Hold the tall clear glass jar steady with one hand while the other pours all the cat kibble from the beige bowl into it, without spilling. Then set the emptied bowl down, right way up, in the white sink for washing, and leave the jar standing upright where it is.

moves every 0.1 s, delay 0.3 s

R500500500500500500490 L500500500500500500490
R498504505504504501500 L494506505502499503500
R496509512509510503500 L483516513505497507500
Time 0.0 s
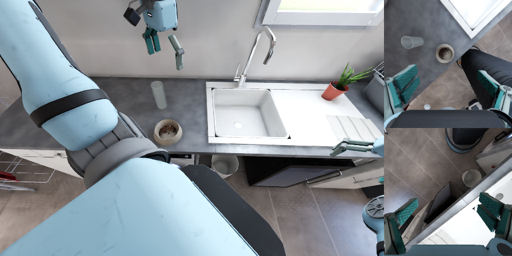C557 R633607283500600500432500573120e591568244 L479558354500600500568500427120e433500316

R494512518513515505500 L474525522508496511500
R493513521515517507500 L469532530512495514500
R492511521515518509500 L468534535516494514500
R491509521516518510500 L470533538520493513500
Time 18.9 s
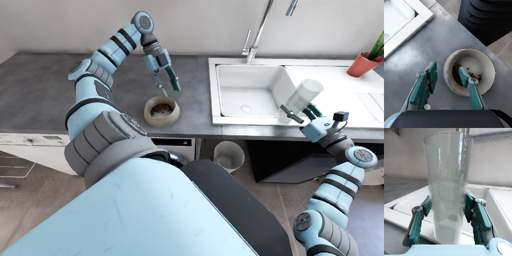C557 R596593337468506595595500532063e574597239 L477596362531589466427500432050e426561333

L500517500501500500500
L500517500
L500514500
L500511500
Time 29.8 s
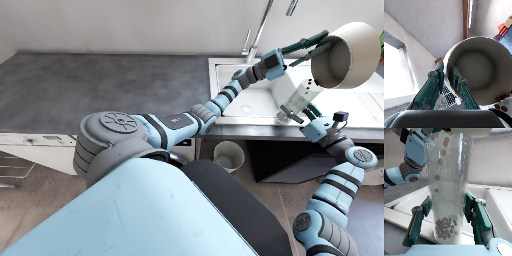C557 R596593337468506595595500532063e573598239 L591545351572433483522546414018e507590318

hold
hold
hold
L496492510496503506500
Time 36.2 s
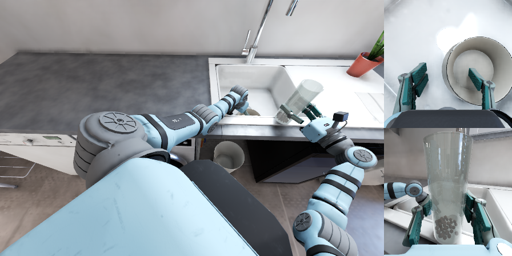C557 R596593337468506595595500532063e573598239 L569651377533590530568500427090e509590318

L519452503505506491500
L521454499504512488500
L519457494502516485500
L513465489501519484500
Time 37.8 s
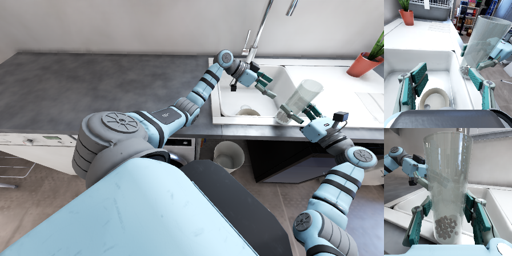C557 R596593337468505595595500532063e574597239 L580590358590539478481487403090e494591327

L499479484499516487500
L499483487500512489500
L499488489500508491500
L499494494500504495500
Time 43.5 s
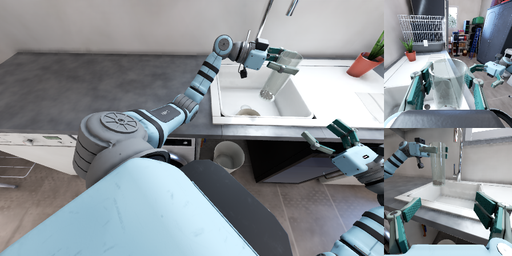C557 R606591309468506595595500532110e580606217 L579561356598512482482500402063e491590330

L462494526500479499500
L461496524500479500500
L463499523500479500500
R500500499 L463501522500478500500
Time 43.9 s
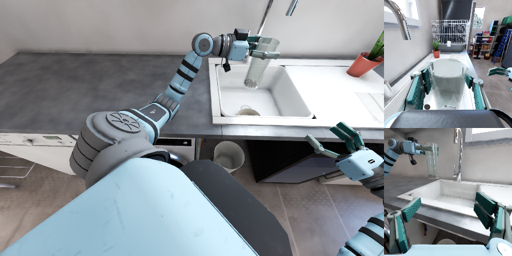C557 R607591306468505594595500532111e581606215 L561556370598511518518500402063e468591333

L463503521500479500500
L463505520500479500500
L463506519500478500500
L463507518500478500500
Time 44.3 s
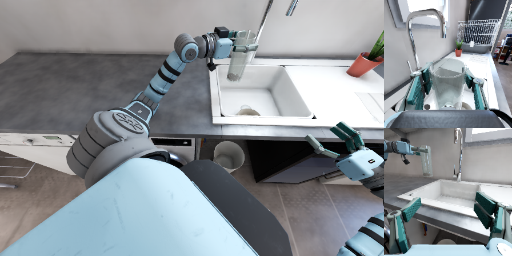C557 R607591306468505594595500532111e581606215 L546556378589511544544500410063e454589333

L463507517500478500500
L462508517501478500500
L461509517500477501500
L460510516500477501500
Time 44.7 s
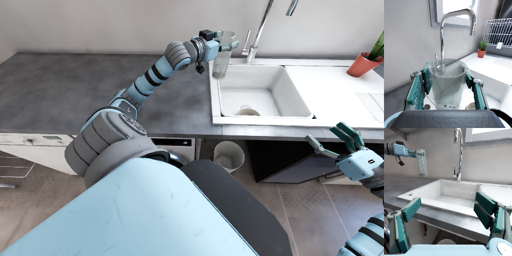C557 R607591306468505594595500532111e581606215 L528559387569510571572499431063e438584331

L458511515500477500500
L456511515500477500500
L456511514500477500500
L453512513500476500500
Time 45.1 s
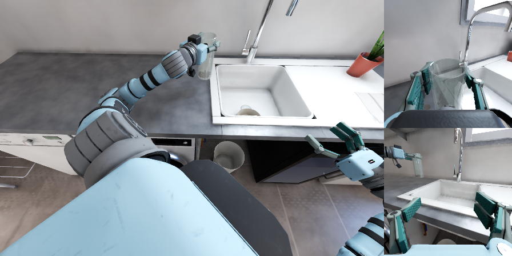C557 R607591306468505594595500532111e581606215 L512563393543510590590500457063e433583329

L451513512499476500500
L449513511499476500500
L446513510500477501500
L444514509500477501500
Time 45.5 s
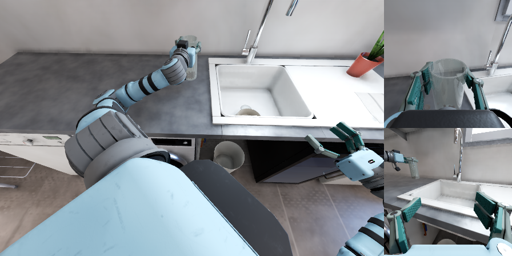C557 R607591306468505594595500532111e581606215 L493568399513510599599499487063e430582328

L444514507499478500500
L449513505499481500500
L456512503499484501500
L462510502499487501500
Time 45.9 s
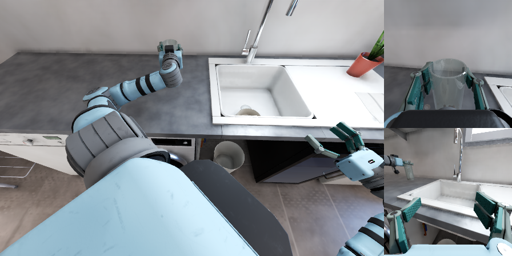C557 R607591306468505594595500532111e581606215 L471574403482510598598499519063e424576327

L470508501499490500500
L480507500499493500500
L488507499
hold
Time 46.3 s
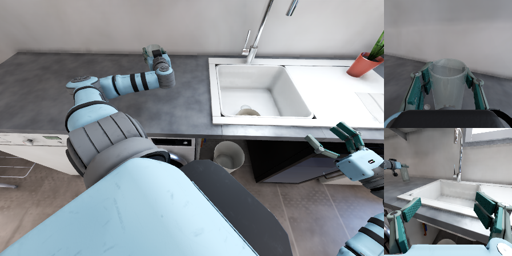C557 R607591306468505594595500532111e581606215 L454579405463509593593500537063e420565328

L498501499
L498501500500499500500
hold
L499501500
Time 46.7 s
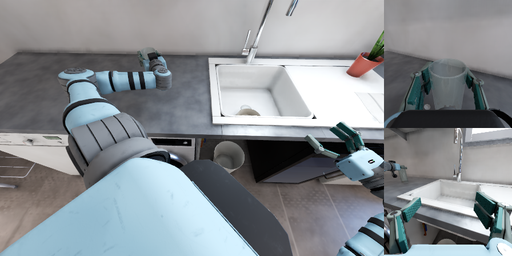C557 R607591306468505595595500532111e581606215 L450581405459510591591500541063e420563328

hold
hold
L500500500
hold
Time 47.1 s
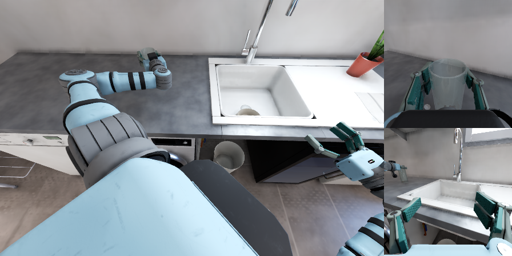C557 R606591306468505595595500532110e581606215 L450581405459510591591500542063e420564328

hold
hold
hold
L500499500
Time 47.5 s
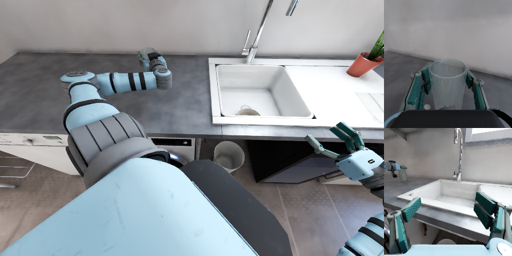C557 R607591306468505595595500532111e581606215 L450581405459510590591500542063e420565328

hold
hold
L500499499500500500536
L500500499
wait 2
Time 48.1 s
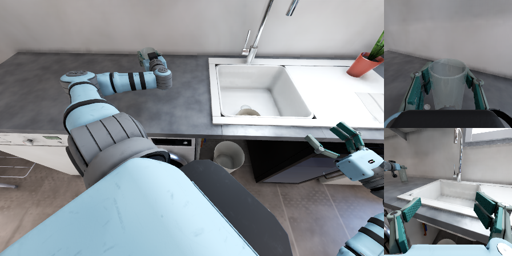C557 R607591306468505595595500532111e581606215 L450581405459510590591500542063e420564328

hold
hold
hold
hold
